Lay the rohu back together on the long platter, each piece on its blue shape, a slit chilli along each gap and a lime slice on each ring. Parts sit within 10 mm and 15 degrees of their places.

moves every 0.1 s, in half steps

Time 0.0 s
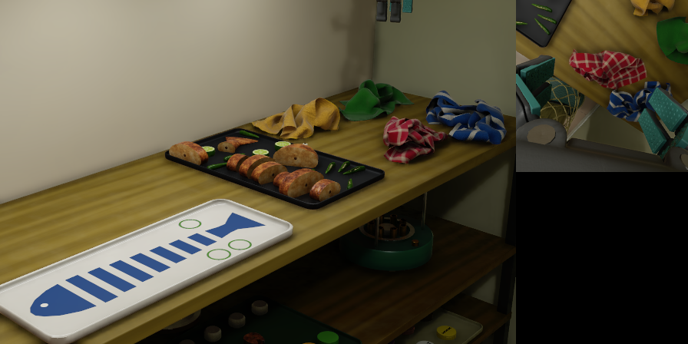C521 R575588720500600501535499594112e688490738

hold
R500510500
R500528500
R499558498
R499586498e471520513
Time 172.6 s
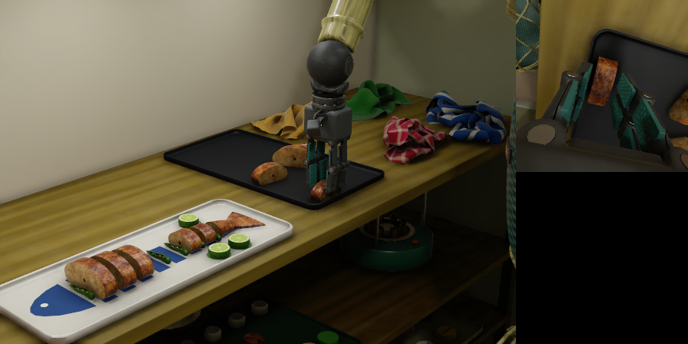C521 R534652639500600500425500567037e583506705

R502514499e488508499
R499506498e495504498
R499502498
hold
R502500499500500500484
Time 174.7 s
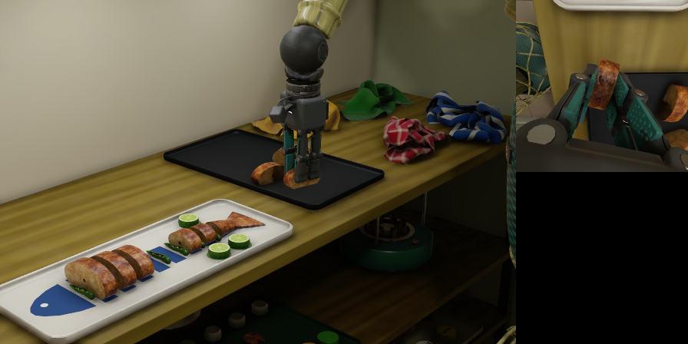C521 R520643625500600501450500586023e574500691

R435490437498538501497e448498438
R433492438498538501497e448496433
R432494436498538501500e448498429
R432496436501538502500e451502430
R432498436501540502500
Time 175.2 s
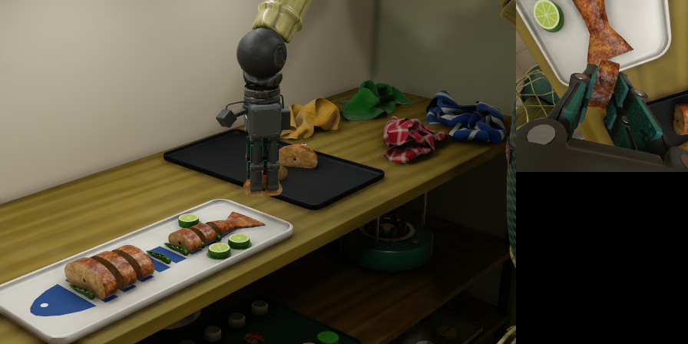C521 R501641608500600500484500599023e560499672

R435500437498538501497
R435500437498538501500
R435502437501538502500e460512430
R432504436501538502497
R432506436500538500500
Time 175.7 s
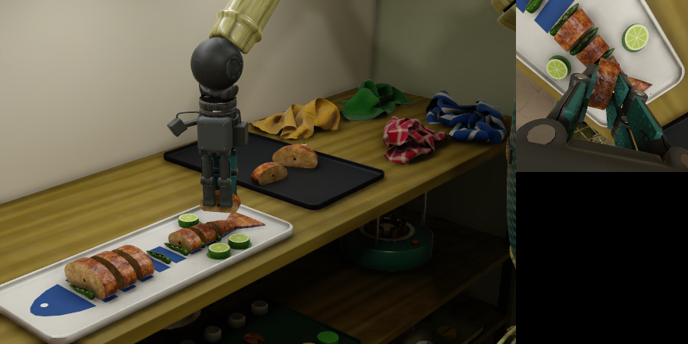C521 R483642590500600500521499598023e547503652

R433506438498538501500
R435510439499538503500
R442514445501538502500e468528433
R451518454500536500500
R466520469498534501500
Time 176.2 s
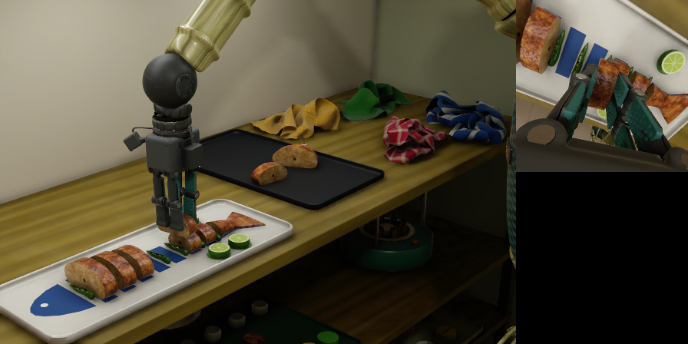C521 R466645574501600500554499584023e538510633

R482518484501532502500
R493508494501520502500
hold
hold
R501500502500498500497
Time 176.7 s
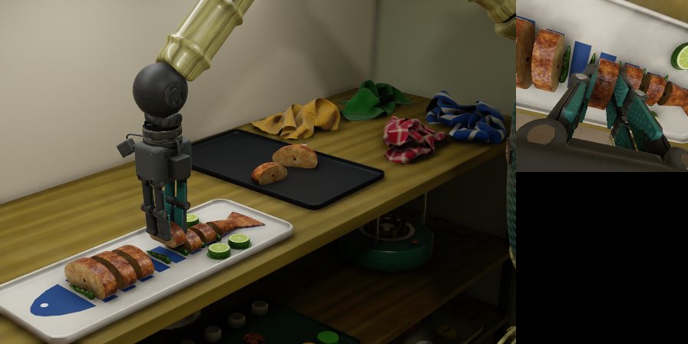C521 R463648572500600500567500575023e537511627

R500500500500500500497
R500502500500500500500
R501514502
R500524504
R499526503
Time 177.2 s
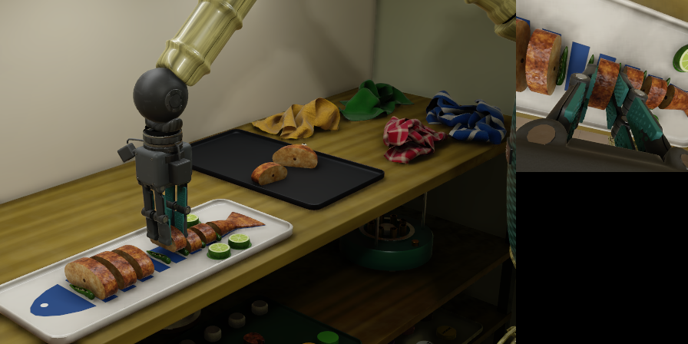C521 R463651573500600500566500575023e536513627

R499518498
R501512497
R502506499500498500504
hold
R500496500
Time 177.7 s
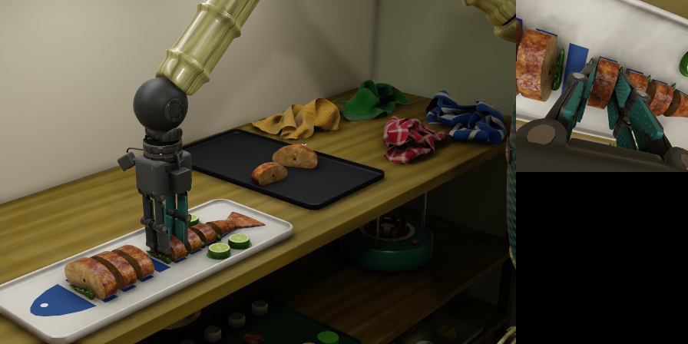C521 R463654572500600500566500575027e535514627

R500474500e507488510
R504452505500498500500e517476519
R516454530500486500500e524470539
R530470561500474500500e528472566
R540482583500466500500e530476585
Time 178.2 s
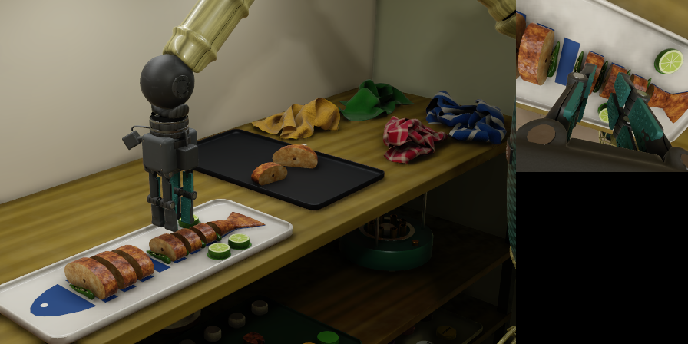C521 R466645579500600500558500582027e539508635

R544490592500464500509e532482591
R545492591500464500500e535486592
R545496590500462500500
R545496590500462500500
R545498591501462497500e541498591
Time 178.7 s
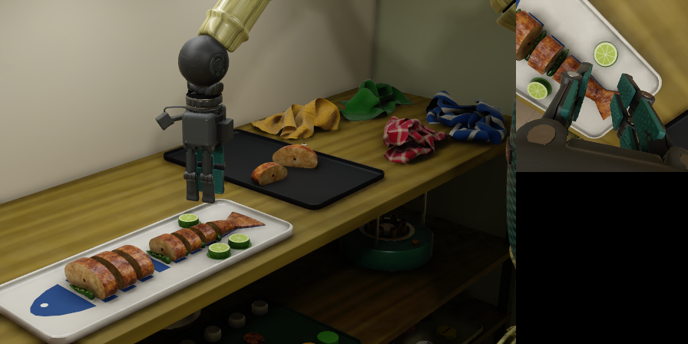C521 R479643605499600500525501597036e550504661

R545498591501462497500e544504594
R544500592500464500500e548504592
R544500592500464500500e553506588
R545500591502462499500e555510587
R546502593502462499500e559514587
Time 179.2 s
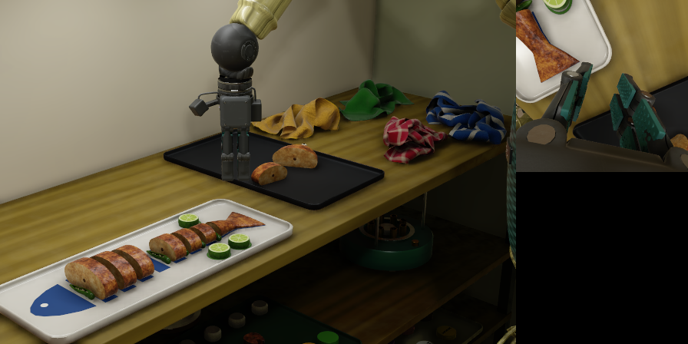C521 R491643630500600500489500599036e564506686

R544502592502462499500e563516586
R545502590502462499500
R543504586502462499500
R535506574500464500500e559524568
R530508561500464500500e549528559
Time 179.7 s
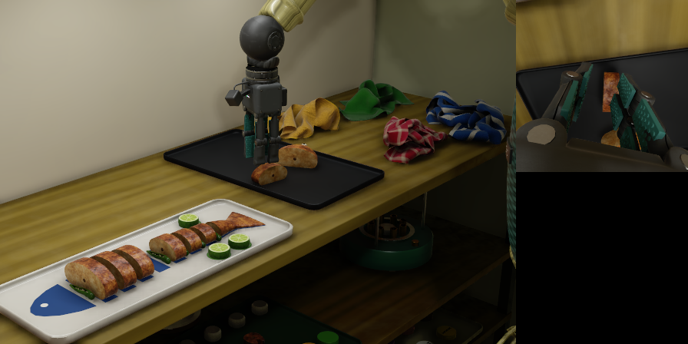C521 R503644654499600500454500589036e582512708

R522508543502464499500e533524540
R512506523502470499500
R505502506502482499500
R501500502
hold
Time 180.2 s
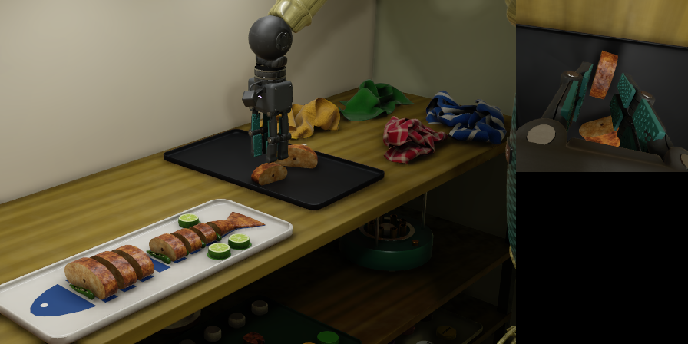C521 R506645661500600500436500577036e587515715

R499500498500500500500
R499500498
R500510500
R501522502500502500500
R501528502
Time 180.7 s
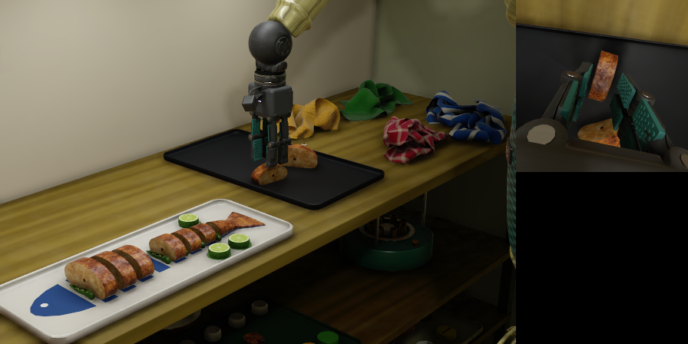C521 R506649661500600500436500577036e586516714

R500526500
R500516500
R499508498
R499506498
hold
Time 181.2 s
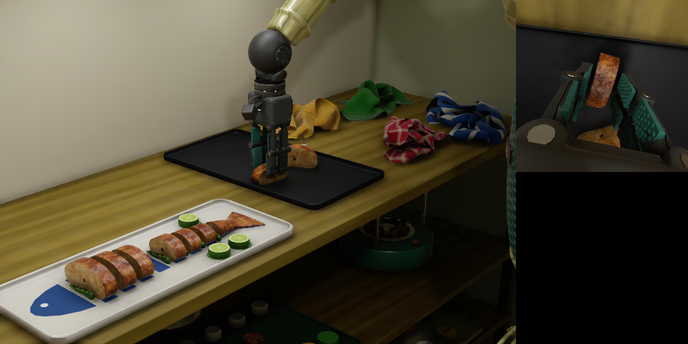C521 R506653661500600500436500577036e583518714

hold
R502500499500500500484
hold
hold
hold
R499496498
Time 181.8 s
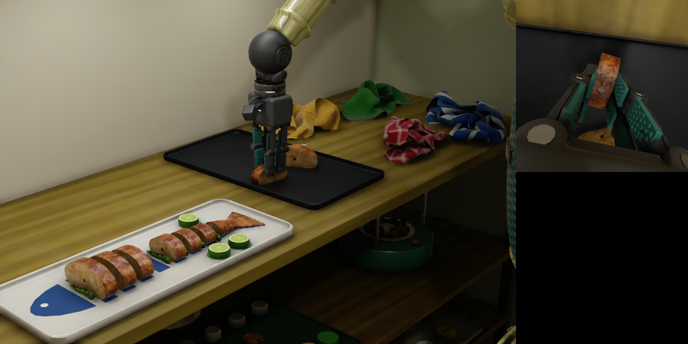C521 R506653661500600500436500577023e583518714

R499480498500500500496e511498506
R498462495500502500500e518490505
R489456476500512500500e500478485
R476460452500522500500e476470462
R462470425502530499500e451468441
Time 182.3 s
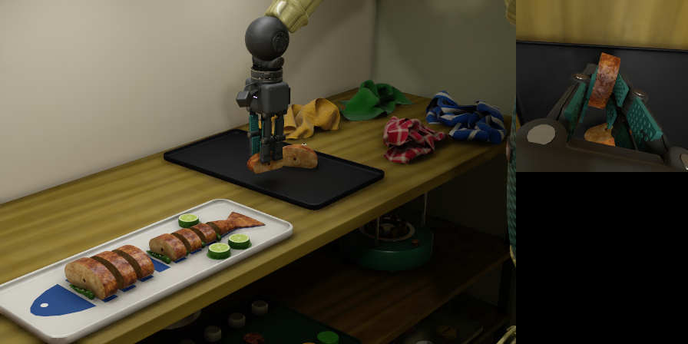C521 R504644656500600500444500583023e583513711

R455478410502534499500e439470427
R454484407500536500500e434474422
R452486408498538501500e437478419
R454490407498538501500e439482418
R453494405500538500500e442486414
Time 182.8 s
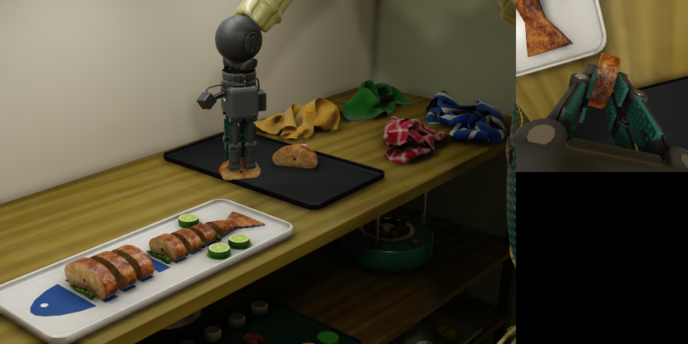C521 R491640631500600500475500597023e565506688

R451494406500536500500e445490413
R454496407498536501500e448494414
R454496407498538501500e452496412
R451496406498538501500e453498409
R451500406501536502500e455504410
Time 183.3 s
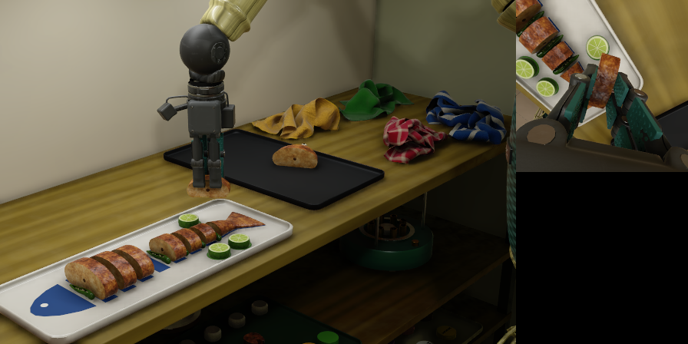C521 R477639605501600500511500599023e550505663

R454502407501536502500
R454502407500538500500
R451502406498538501500
R452508408499536503500e467522412
R454510411501536502500e469526417
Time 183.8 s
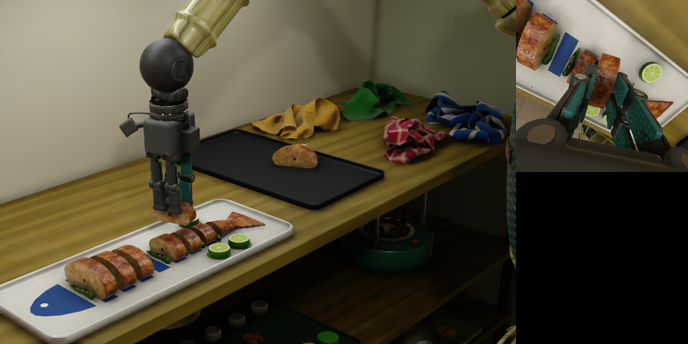C521 R464640579500600500545500589023e540509637

R461512423500534500500
R470516439498530501500
R481520463499522503500
R492520486501514502500
R499512498500506500500
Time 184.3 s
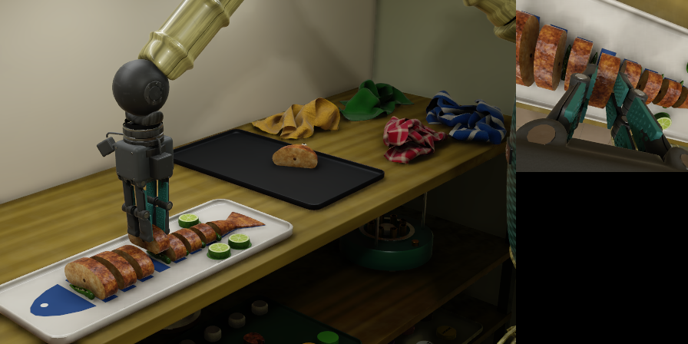C521 R457645565500600500566500575023e535514622

R500504500
hold
hold
R500512500
R502526499
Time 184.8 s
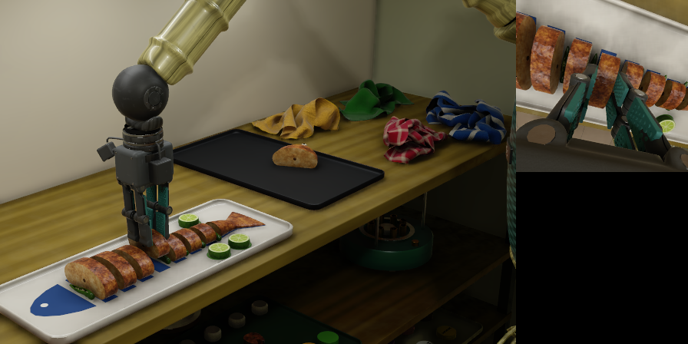C521 R457647565500600500566500575023e534515621

R502528499
R500518500
R501510502
R501506502500500500510
R500502500500500500504
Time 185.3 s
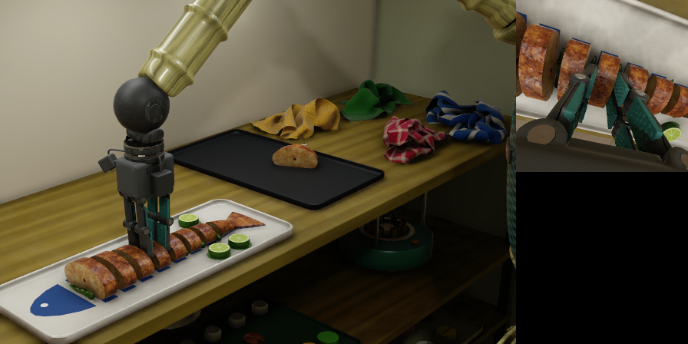C521 R457652565500600500566500575031e532518620

R500496500
R500474500e507488510
R502456505e514476518
R517460534500502500500e523466531
R532478562500504500500e528462547
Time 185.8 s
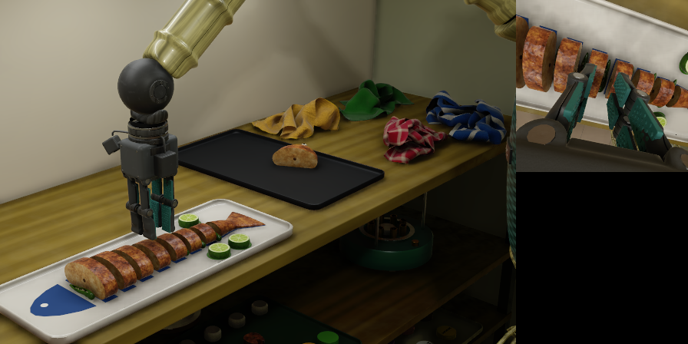C521 R459644570500600500567500574027e535513624

R542490584500508500500e533460558
R547492595500512500540e536458561
R550494596500516500540e537462558
R550496596499516498540
R547498595501514497540
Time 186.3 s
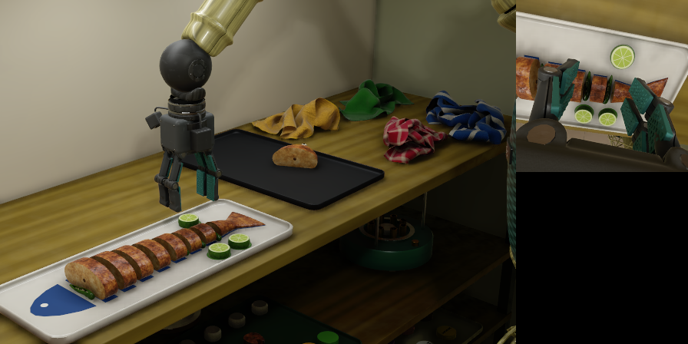C521 R471643593499600499575501566068e545502641

R548498597502516499540e537470553
R548498597502516499529
R547498595500514500500
R547500595499514498500
R548500597501516497500e542482554
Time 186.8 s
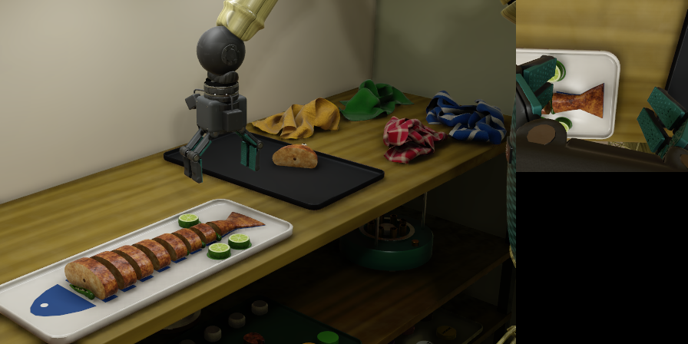C521 R485643623500600499584501554110e557494656

R548500597502516499500e543484551
R548500597502514499500e544484550
R550500596502514499500e544486550
R547502595502516499500e544488548
R546502593502516499500e544490548
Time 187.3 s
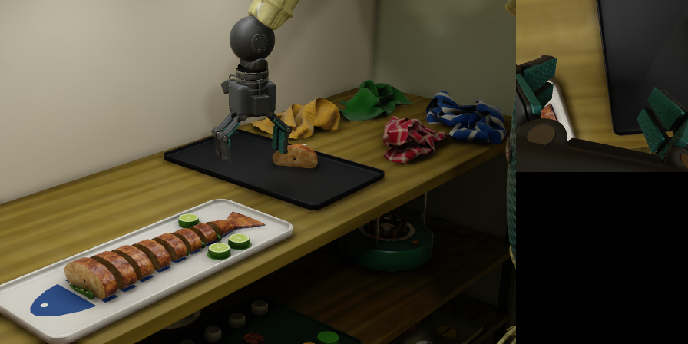C521 R499643650499600500591501541110e569491671

R547502595502516499500e545492548
R547502595500514500500
R548504597500514500500
R547504595502516499500
R544506594501516497500e541502543
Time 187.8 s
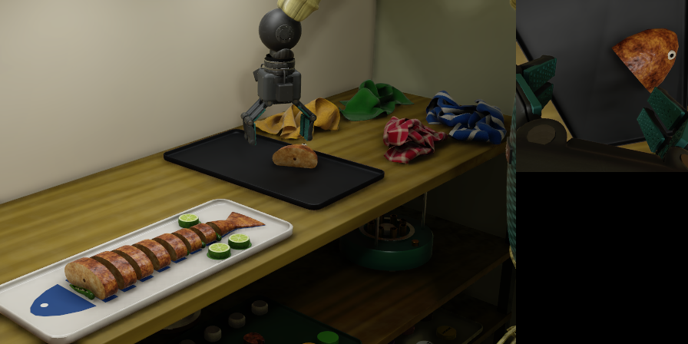C521 R512644676499600499596501527110e583489685

R539506581502514499500e539506542
R533508568502514499500
R522508545502510499500
R511506526502506499500
R505502511
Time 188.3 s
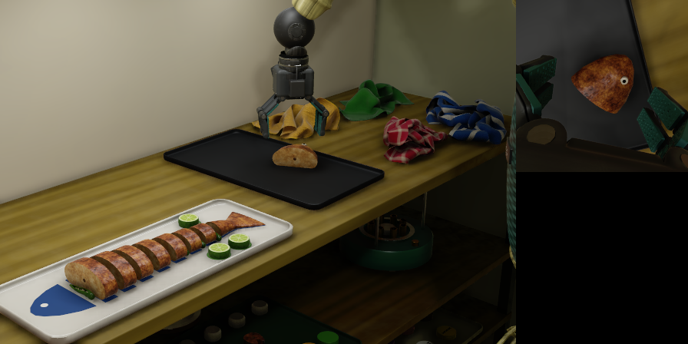C521 R519646690500600500598500518110e590491693

hold
hold
R499500498
hold
hold
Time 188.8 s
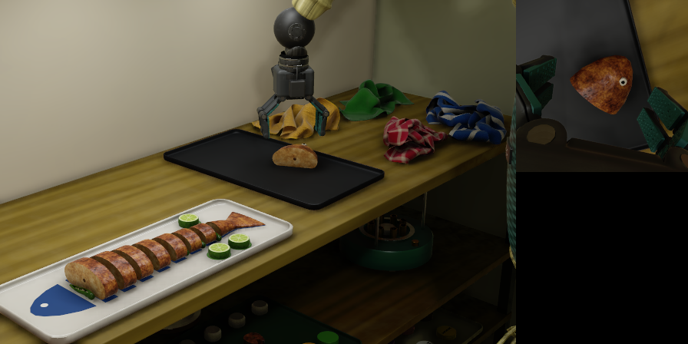C521 R519646690500600500598500518110e590491692

R503516501
R503536501
R503546501
R500544500e469524505
R502532499e478518505
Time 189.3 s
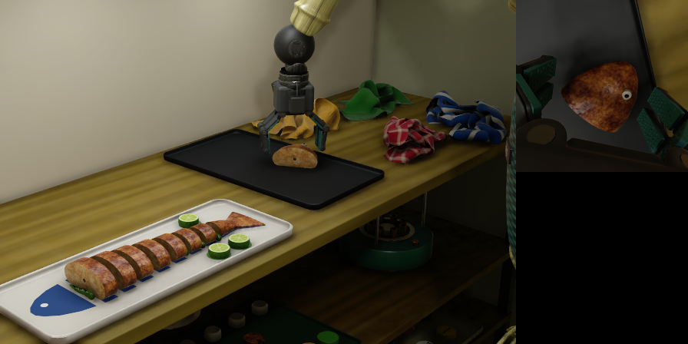C521 R519656691500600500598500518110e583495693

R502518499
R500508500
R499504498
hold
hold
